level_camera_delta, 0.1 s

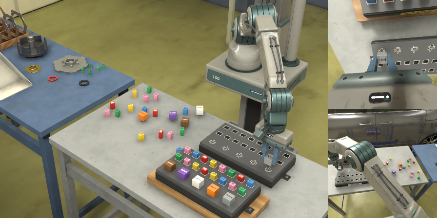R 344 1018 1203, 1 100 0, -76 1 65, 26. Camera 1107, 0 57 82, 100 0 0

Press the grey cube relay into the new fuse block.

R500502500500500500474
